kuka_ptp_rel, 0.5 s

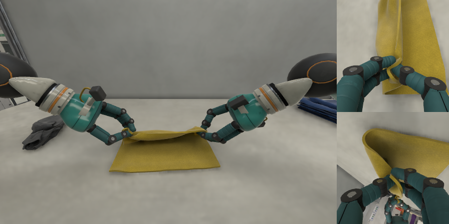R joints 36 44 -27 108 70 -61 -149, 486 -98 867, 32 66 -68, -90 -1 -43, 0, tips 0 -4 142, 12 5 144, -12 6 145. L joints 59 67 -65 111 -96 30 -140, 477 110 871, 32 -67 -67, -91 0 -42, 0, tips 0 6 143, 12 -4 144, -12 -8 145. Torso joints 474. Base. Head 0 25. Camera 200 0 1059, 91 0 -42, 0 -100 0

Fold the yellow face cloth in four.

R: PTP_REL {A1 -4.57, A2 0.63, A3 -0.83, A4 4.97, A5 -5.83, A6 2.68, A7 1.43}
L: PTP_REL {A1 -3.42, A2 1.28, A3 -1.26, A4 5.14, A5 -14.14, A6 -3.27, A7 9.73}
